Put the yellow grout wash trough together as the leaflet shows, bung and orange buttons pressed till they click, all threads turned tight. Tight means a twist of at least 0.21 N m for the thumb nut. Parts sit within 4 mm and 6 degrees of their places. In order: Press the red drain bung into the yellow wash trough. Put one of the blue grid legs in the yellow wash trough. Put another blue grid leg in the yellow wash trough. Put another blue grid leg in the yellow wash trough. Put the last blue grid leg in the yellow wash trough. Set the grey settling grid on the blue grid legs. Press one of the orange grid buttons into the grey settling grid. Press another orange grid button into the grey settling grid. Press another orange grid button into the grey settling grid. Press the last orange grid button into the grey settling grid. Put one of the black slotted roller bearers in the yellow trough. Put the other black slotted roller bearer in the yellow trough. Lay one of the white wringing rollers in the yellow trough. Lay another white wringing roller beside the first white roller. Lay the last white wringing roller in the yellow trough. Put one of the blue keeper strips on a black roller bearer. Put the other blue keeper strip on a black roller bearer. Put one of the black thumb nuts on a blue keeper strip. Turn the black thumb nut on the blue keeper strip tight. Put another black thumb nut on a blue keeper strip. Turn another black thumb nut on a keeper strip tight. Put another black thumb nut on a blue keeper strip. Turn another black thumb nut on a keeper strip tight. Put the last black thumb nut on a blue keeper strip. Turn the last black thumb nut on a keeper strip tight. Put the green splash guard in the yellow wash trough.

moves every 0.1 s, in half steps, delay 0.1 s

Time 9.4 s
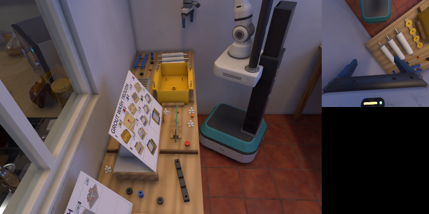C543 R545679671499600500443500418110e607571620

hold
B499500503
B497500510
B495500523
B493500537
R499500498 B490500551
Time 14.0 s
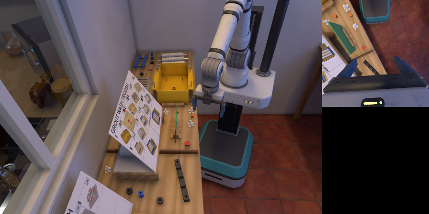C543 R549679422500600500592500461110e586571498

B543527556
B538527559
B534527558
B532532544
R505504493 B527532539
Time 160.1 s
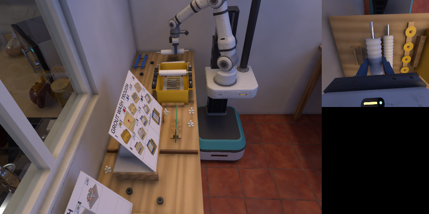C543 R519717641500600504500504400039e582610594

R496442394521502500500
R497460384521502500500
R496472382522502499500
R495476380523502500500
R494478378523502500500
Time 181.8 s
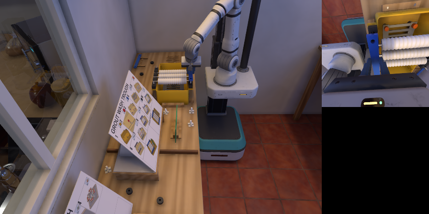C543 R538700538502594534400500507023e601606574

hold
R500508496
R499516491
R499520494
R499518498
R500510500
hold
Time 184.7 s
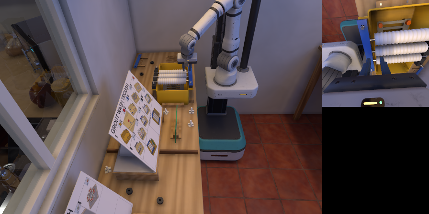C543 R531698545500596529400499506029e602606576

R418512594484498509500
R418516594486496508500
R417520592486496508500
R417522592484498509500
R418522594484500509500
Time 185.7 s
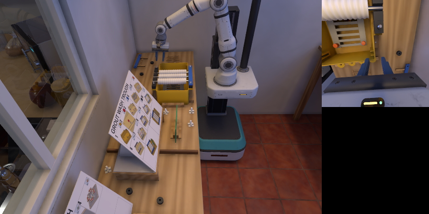C543 R487707595487599498401487506035e578609582

R417526592484500509500
R417528592484500509500
R417526592484500509500
R417528592483500507500
R417530592485500506500
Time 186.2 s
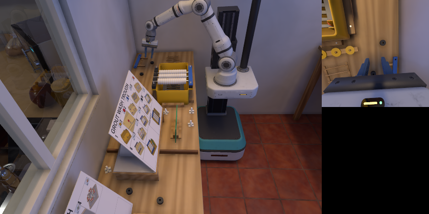C543 R463715622479596482402480508035e552624601

R420530589486502508500
R424528584486502508500
R438526569488502507500
R455528550491500505500
R476530526495500503500
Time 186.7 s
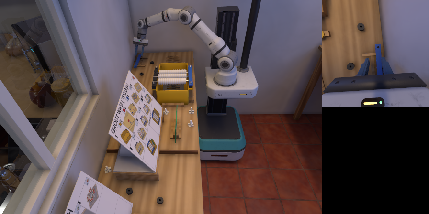C543 R445721643474592471403476511035e538641615

R491532508
R498520501
hold
hold
R502500499
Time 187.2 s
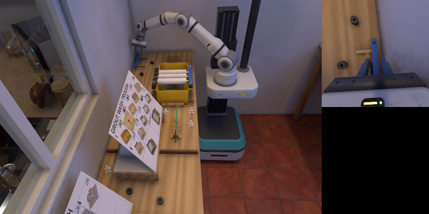C543 R442727646473591469404475512035e535647619

hold
hold
hold
R491532501500502500500
R483562503
R483568503500502500500
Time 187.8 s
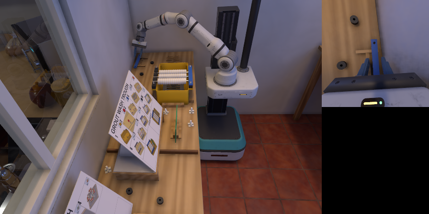C543 R442729646473591469404475512035e534648619

R489548502
R496526500
hold
hold
R500500500500500500465
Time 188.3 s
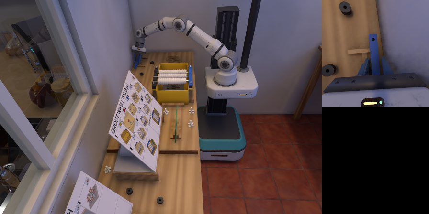C543 R439741647472591469404475513035e530654621

hold
hold
hold
hold
hold
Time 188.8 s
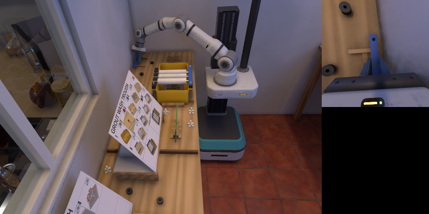C543 R439741647472591469404475513023e530654621

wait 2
R508472498
R514446496
R516436495500498500500
R517446490500490500500
R532456472500470500500
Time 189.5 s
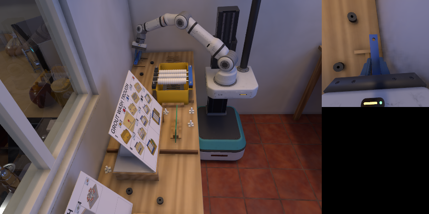C543 R441731646473591469404475512023e533649619

R552460451500448500500
R569460432499428498500
R583458419499414498500
R588456414499408498500
R589456415499406498500
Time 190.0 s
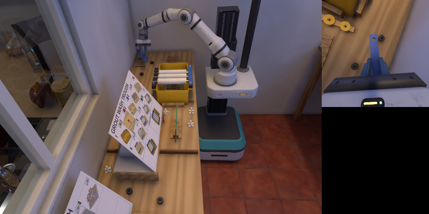C543 R458720630494591460414475456023e539638613

R582456415499404498500
R576458412499404498500
R566458411499406498500
R556458409501406497500
R543456408501406497500
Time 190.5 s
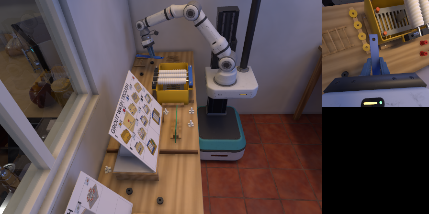C543 R478708607527591470478475406023e546627598

R532458405499406498500
R521458402499406498500
R513458400499406498500
R502458397500406500500
R495462396500408500500
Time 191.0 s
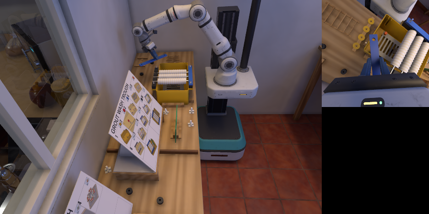C543 R485697580541591503559476423023e551621580

R492470396500410500500
R490482399499414498500
R491504417499428498500
R492526440500448500500
R496540470498472501500
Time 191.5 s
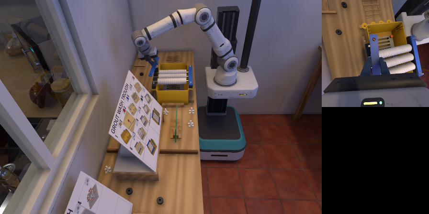C543 R483694554527591532596475489023e554620562

R498540489498490501500
R498526501
hold
hold
hold
hold
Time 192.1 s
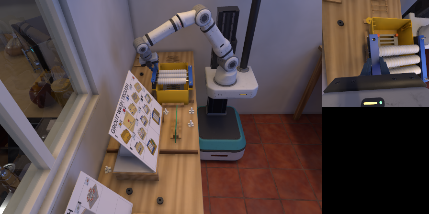C543 R483700553525591533597476493023e554621561

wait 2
R500510504498500501500
R499520510
R500524507498498501500
R499520503
R500512500
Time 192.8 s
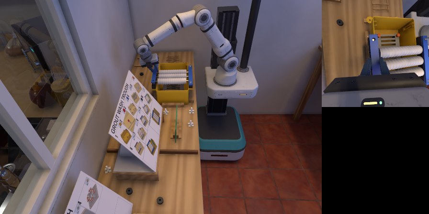C543 R483703554525592532597476494023e553621562

R500504500
hold
hold
R500512500
R500524500
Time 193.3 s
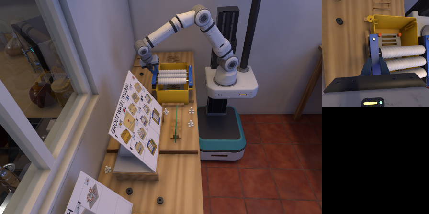C543 R483705554524592532597476494023e553621561

R500518500
R500508500
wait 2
R500504500
R500502500
R500500500
R500500500500500500510
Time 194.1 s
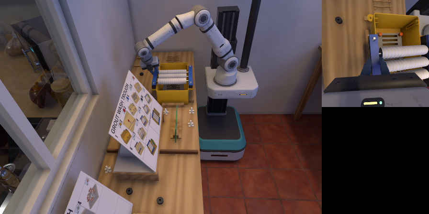C543 R483707554524592532597476494023e552622561

R500502500500500500503
hold
hold
R500498500
hold
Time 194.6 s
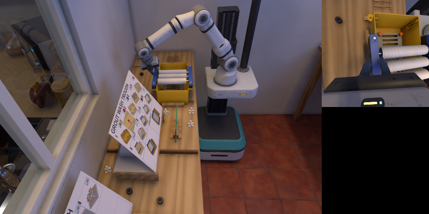C543 R483708554524592532597476494027e552622561

hold
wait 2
R500470500
R497444506498498501500
R486444524495492503500
R473466546491482505514
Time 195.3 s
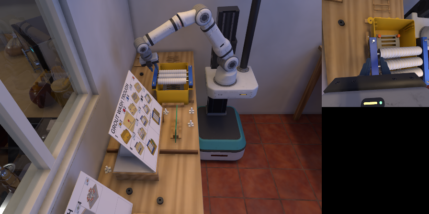C543 R482700555523592531597477496026e554621562

R456494572488472507500
R446514590482464508500
R442530599479460508500
R442538599479458508500
R443544596479460508500
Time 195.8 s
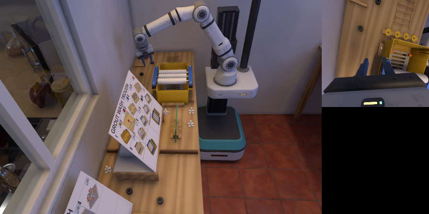C543 R469702576509597522595485528040e554620571

R443548596478462506500
R445554592480464505500
R449560588480466505500
R458570571483470503500
R469574553487478501500
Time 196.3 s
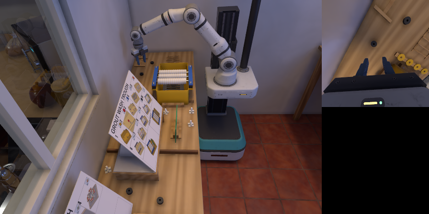C543 R454718603500600503579498561040e541629587

R483564526493488500500
R494548510
R500524500
hold
hold
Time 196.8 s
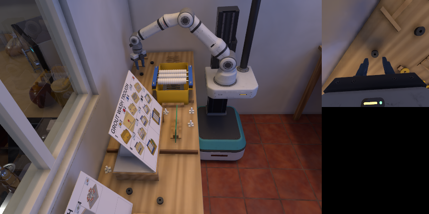C543 R451728606500600500576500565040e536634590

hold
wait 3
R500526500500494500500
R497550499501488502500
R497558499501486502500
R497550499500490500500
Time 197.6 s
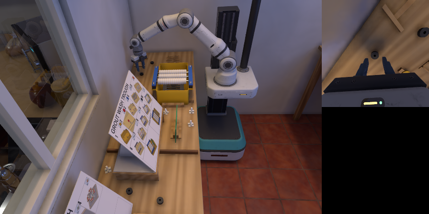C543 R451734606500600500573500568040e534635591

R499540498
R497530499500498500500
R500514500
R500506500
hold
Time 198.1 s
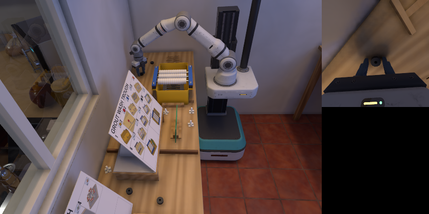C543 R451743606500600500569500572040e531639591

hold
R500498500500500500460
hold
hold
hold
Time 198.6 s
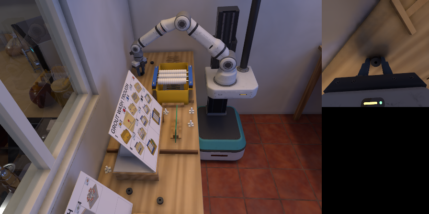C543 R451743606500600500569500572029e531639591

hold
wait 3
R500464500
R502424499
R508394493500498500500
R514384487500496500500
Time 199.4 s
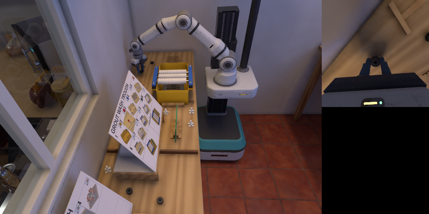C543 R451735606500600500569500572028e534636591

R524382474500492500500
R540390458500486500500
R557418439499480498500
R569442425499476498500
R578454415499472498500
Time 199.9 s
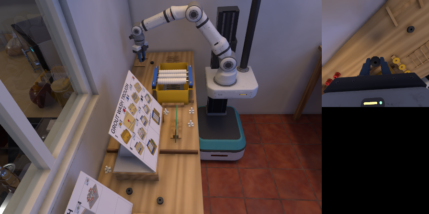C543 R460707597499600500562500579028e549623585

R583458412500470500500
R581462413500472500500
R575468419499474498500
R559482435499478498500
R543498454499484498500
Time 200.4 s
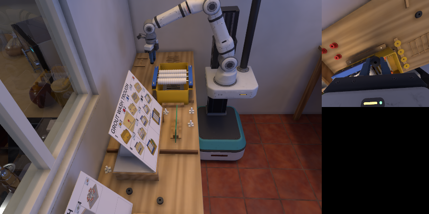C543 R481696574499600500540500592028e571611577

R523518475499492498500
R507530492
R499522498
R500508500
hold
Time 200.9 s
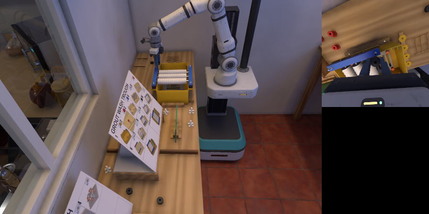C543 R486700568500600500533500595028e575610575

hold
hold
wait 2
R492502502
R485504506
R483506507
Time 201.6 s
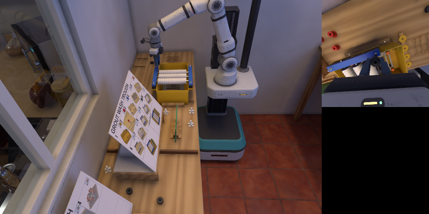C543 R486700568500600500533500594028e574610575

R486506508499502503500
R491508505499514503500
R497508502500530500500
R500508500500536500500
R500506500500536500500
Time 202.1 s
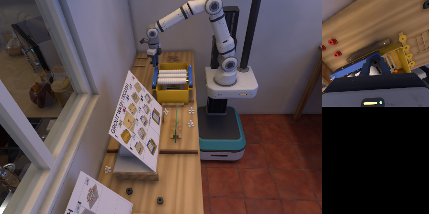C543 R483702570499600500549501587028e571611575

R500506500500538500500
R500508500500538500500
R500508500501536502500
R500510500501534502500
R500506500500522500500
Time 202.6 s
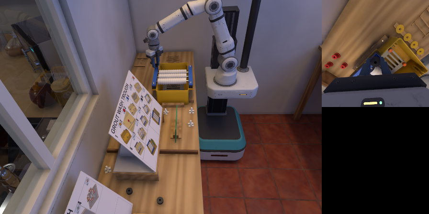C543 R483704570499600500573501568028e571611575

hold
hold
R499504498500542500500
R499504498500586500500
R499504498500604500500
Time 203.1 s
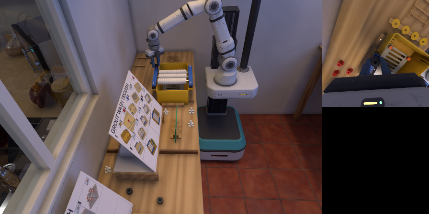C543 R483704570499600500589501545028e571612575

R499502498500606500500
R499502498500606500500
R497502499501604502500
R497502499501604502500
R497502499499606503500
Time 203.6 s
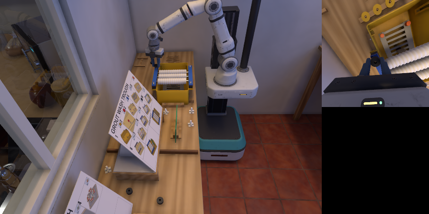C543 R484704570500600500583500444028e570612575

R497502499499606503500
R497502499501606502500
R497502499501606502500
R497502499501606502500
R497502499501604502500
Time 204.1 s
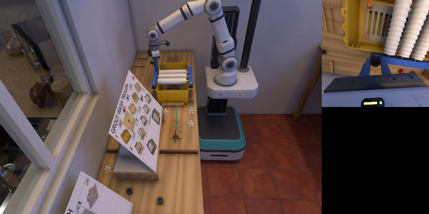C543 R484705570499600500509500400027e571612575

R497502499501604502500
R497502499501606502500
R497502499501606502500
R497502499501606502500
R497502499501604502500
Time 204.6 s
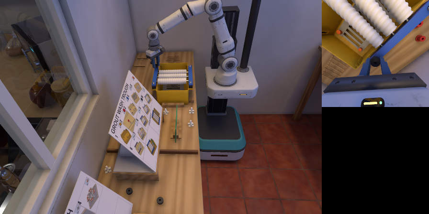C543 R484705570499600500416500445027e570612575

R498502501499604503500
R498502501499606503500
R498502501501606502500
R498502501501606502500
R498502501501604502500
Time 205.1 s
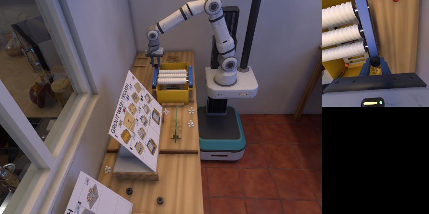C543 R483705570500600500404500529027e570612575

R498502501501604502500
R498502501501606502500
R498502501501598502500
R498502501501562502500
R498502501501524502510
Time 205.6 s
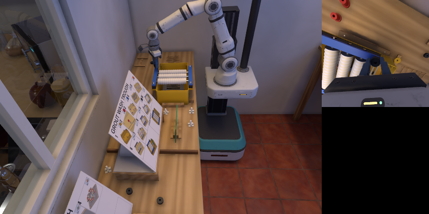C543 R483705570500600500465500594027e570612575

R498502501501504502507
hold
R500500500
R502498499502492499500
R500498500502454499500
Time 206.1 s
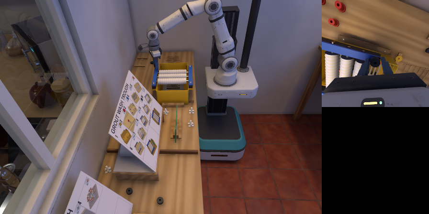C543 R483705570499600500467500594034e570612575

R500500500500412500500
R500500500500392500500
R500500500500388500500
R500500500499388498500
R500500500501388497500
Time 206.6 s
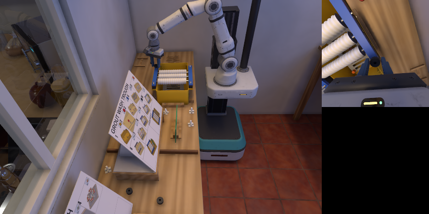C543 R483705570499600500408499539034e570612575

R500500500500388500500
R500500500500390500500
R501498502500390500500
R500500500501388497500
R500500500501388497500
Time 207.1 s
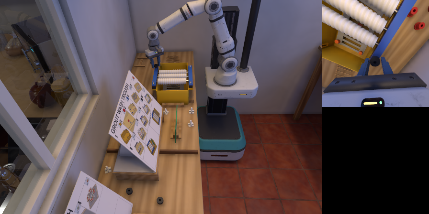C543 R483705570499600500419499441034e571612575

R500500500500388500500
R500500500500388500500
R500500500500388500500
R499500498501388497500
R500500500502390499500
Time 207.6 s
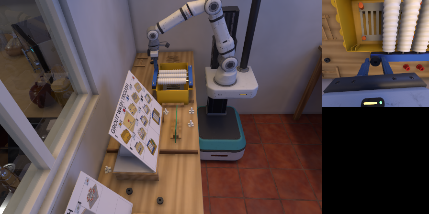C543 R483705570499600500510500401034e570612575

R500500500500390500500
R500500500500388500500
R500498500500388500500
R502500499502388499500
R500500500502388499500
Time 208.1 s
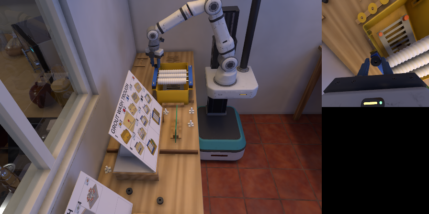C543 R483705570499600500595501468034e571612575

R500500500499388498500
R500500500499390498500
R500500500500390500500
R500500500500388500500
R500498500500396500500
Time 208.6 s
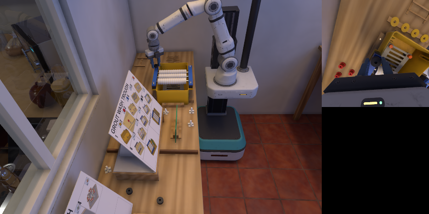C543 R483705570499600500576501565034e570612575

R500498500500434500500
R500500500
R500500500500496500500
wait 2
R500500500500500500466
hold
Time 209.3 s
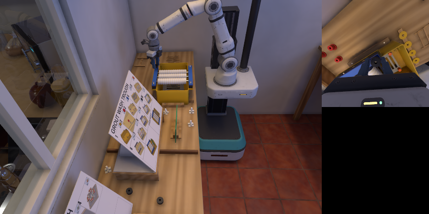C543 R483705570499600500553501585034e570612575

hold
hold
hold
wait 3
R499500498500546500500
R499500498500594500500
